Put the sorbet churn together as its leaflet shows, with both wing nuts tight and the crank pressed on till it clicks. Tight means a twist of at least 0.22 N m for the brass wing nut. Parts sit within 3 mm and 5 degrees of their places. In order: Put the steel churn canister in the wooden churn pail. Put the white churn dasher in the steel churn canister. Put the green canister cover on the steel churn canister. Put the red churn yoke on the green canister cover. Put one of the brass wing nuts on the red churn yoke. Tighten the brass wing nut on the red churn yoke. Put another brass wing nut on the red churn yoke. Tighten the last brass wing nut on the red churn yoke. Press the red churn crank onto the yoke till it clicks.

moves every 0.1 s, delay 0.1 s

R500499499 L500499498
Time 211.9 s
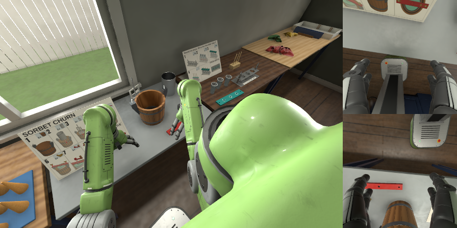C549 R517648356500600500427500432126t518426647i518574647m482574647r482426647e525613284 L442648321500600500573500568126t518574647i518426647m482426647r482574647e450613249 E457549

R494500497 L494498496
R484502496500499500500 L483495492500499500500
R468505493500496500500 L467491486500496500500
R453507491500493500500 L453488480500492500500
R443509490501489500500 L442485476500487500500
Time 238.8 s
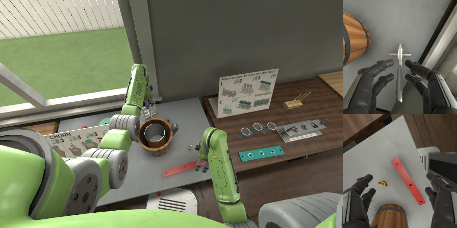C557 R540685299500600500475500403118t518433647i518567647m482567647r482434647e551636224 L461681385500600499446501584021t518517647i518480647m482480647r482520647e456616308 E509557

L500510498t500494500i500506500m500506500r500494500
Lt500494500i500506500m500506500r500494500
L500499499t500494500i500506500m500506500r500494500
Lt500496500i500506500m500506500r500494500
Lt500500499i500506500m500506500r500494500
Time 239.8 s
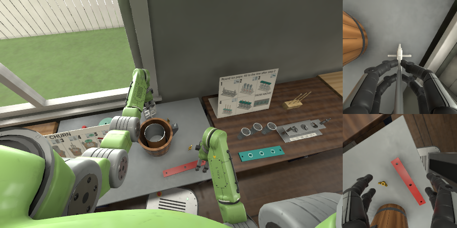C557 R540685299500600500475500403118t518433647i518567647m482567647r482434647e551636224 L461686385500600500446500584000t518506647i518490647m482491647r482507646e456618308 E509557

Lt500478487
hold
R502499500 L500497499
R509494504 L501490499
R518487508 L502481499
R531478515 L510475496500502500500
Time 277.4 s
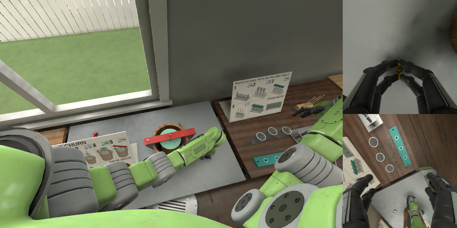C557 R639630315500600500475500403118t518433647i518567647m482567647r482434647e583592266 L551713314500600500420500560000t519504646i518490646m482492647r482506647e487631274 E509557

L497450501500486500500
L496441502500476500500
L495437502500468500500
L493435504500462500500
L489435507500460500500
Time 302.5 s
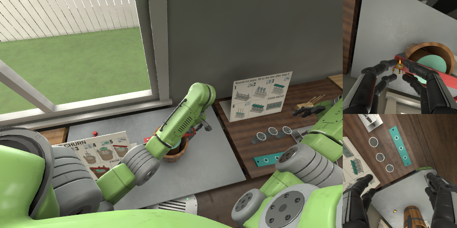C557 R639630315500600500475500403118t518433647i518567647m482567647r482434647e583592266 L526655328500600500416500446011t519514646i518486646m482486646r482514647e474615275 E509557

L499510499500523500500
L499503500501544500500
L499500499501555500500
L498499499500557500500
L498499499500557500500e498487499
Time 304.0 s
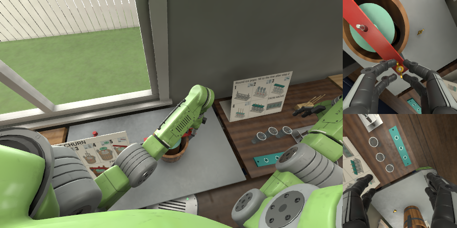C557 R639630315500600500475500403118t518433647i518567647m482567647r482434647e583591266 L526658328500600499556500583013t519514646i518485647m482486646r482515647e472608273 E509557

L498498499500552500500i500504499
L498492499500526500500
L499486499500495500500i500503499
L499489499500468500500
L499495499500452500500i500499500r500500499
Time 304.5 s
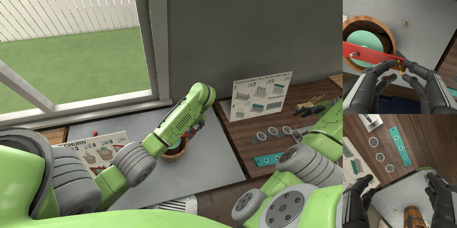C557 R639630315500600500475500403118t518433647i518567647m482567647r482434647e583591266 L526655328500600500585500552010t519514646i518488646m482486646r482513647e472604273 E509557

L499499499500444500500r500501500
L499500499500443500500i500498500
L499500499500443500500
L498500500500443500500i500499500
L498499500500443500500
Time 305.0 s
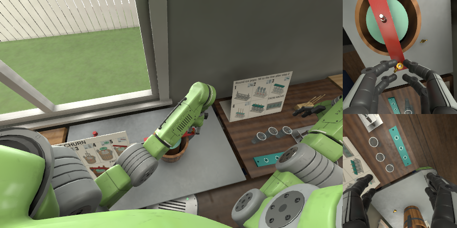C557 R639630315500600500475500403118t518433647i518567647m482567647r482434647e584591266 L526655328500600500501500600011t519514646i518487646m482486646r482514646e473609274 E509557

L499499499500443500500
L499499499500443500500
L499500499500443500500e502505501
L499500499500443500500
L498500499500443500500e501502502
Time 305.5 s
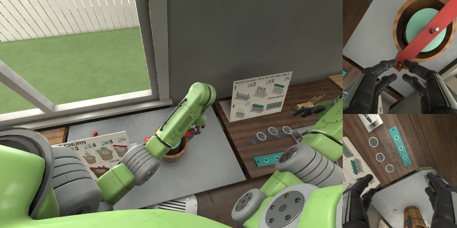C557 R639630315500600500475500403118t518433647i518567647m482567647r482434647e583592266 L526655328500600500414500551011t519514646i518486646m482486646r482514646e474614275 E509557

L499499499500443499500e500500502
L499499499500444499500e500499502
L499499499500443500500e500500502
L498499499500447500500e501500502
L499499499500466500500
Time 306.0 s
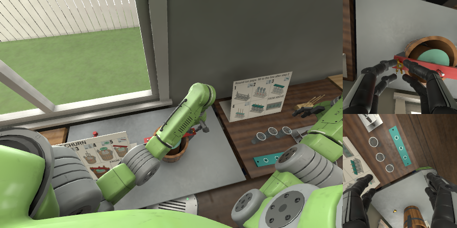C557 R639630315500600500475500403118t518433647i518567647m482567647r482434647e583592266 L526655328500600500412500452011t519514646i518486646m482486646r482514646e474615275 E509557

L499500499500487500500
hold
hold
L498507499500501500500t500498500i500502500m500502500r500498500
L498513499500502500500t500495500i500504500m500504500r500495500
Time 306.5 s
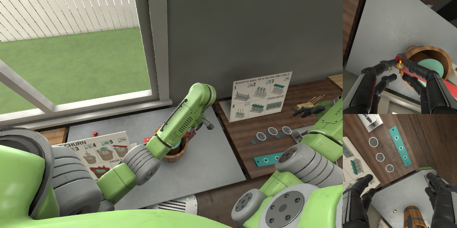C557 R639630315500600500475500403118t518433647i518567647m482567647r482434647e583592266 L526655328500600500424500435011t519514646i518486646m482486646r482514646e474616275 E509557

L499511499m500504500
L499505499500504499500t500495500i500504500m500504500r500495500
L499501499500519499500t500498500i500504500m500504500r500495500
L499500499500536500500t500501500i500504500m500504500r500500499e498491498
L499500499500544500500i500500499m500505500r500500499
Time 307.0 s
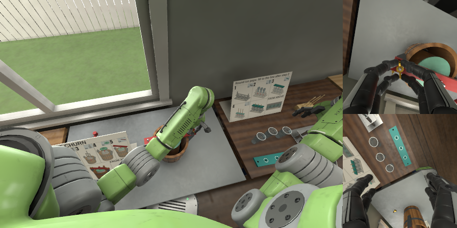C557 R639630315500600500475500403118t518433647i518567647m482567647r482434647e584592266 L526659328500600500412500452002t519508647i518490647m482492647r482510647e474618275 E509557

L499500499500546500500t500492496i500512494m500510495r500487494
L498500499500546500500t500483492i500523488m500521488r500474487
L498499499501546500500t500478488i500532481m500528481r500465480
L498499499500546499500r500467480
L498499499500546500500i500532481
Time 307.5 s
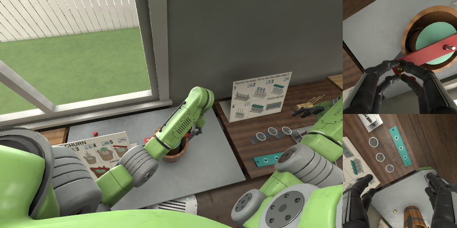C557 R639631315500600500475500403118t518433647i518567647m482567647r482434647e583592266 L526660328500600500405500533000t519505645i518491646m482495646r482509646e473614273 E509557

L499499499500546500500t499482490m500528482
L499499499501543500500i500532481e499489499
L498498499501528500500
L498499499500512500500
L499499499500500500500t500485491i500534480m500525483
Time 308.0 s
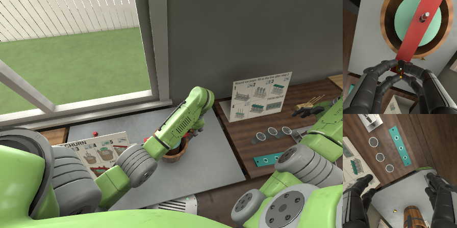C557 R639631315500600500475500403118t518433647i518567647m482567647r482434647e583592266 L526660328500600500444500583000t519503644i518489647m482496645r482510647e472610273 E509557

hold
hold
hold
hold
L498497499500520500500
L498497499500535500500e500498501
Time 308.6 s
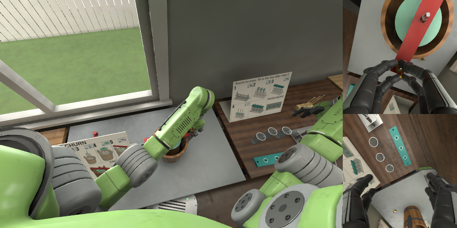C557 R639631315500600500475500403118t518433647i518567647m482567647r482434647e583592266 L526660328500600500442500582000t519503645i518489647m482496645r482510647e472610273 E509557

L498497500500528499500
L498497500501513499500
Lt500487492i500536478m500523485r500464478
hold
hold
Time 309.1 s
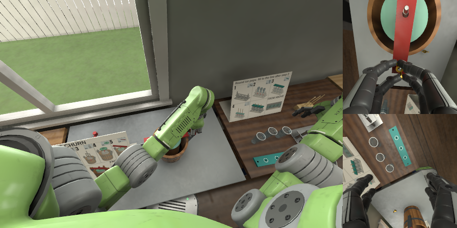C557 R639630315500600500475500403118t518433647i518567647m482567647r482434647e583592266 L525660328500600500471500596000t519501644i518487647m482498645r482512647e472609273 E509557

L498497500t499491495i500529485m500517490r500471485
L498495500t500497498i500511496m500506497r500489496
L498487500t500501500i500500501m500499500r500501500
L497479503500501500500t500501500i500499500
L493476514500495500500t500502500i500500499m500499499r500501499
L488482526500487500500t500507501i500497499m500493501r500504500
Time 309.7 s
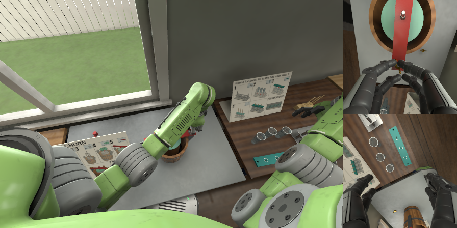C557 R639630315500600500475500403118t518433647i518567647m482567647r482434647e583592266 L525654329500600500471500596001t519502644i518485648m482497645r482513647e472607273 E509557

L484496538500475500500t500514502i500492500m500487502r500508500
L483512545500463500500t500516502i500491500m500485502r500509500
L486531542500454500500i500495499m500488501r500506499
L489547536501449500500i500499499r500502499
L492557528501447500500t500502500
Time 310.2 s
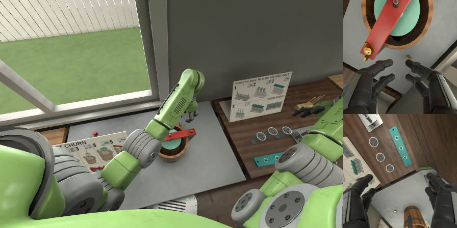C557 R639630315500600500475500403118t518433647i518567647m482567647r482434647e583592266 L519660349500600499422501562026t519520646i518477647m482481646r482522647e475608285 E509557

L493561524502447499500i500501500
L494565521502451499500
L495565519502457499500
L496557514502471499500
L496545509502485499500
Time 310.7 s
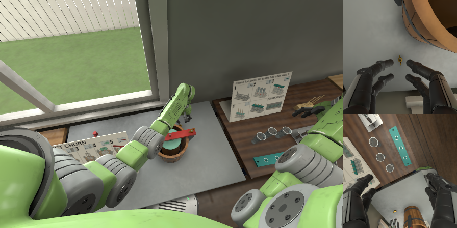C557 R639630314500600500475500403118t518433647i518567647m482567647r482434647e583592266 L516693362499600499402499482027t519521646i518478647m482479646r482521646e477621295 E509557

L497530503502494499500
L499517500
L499507498
hold
L499500498
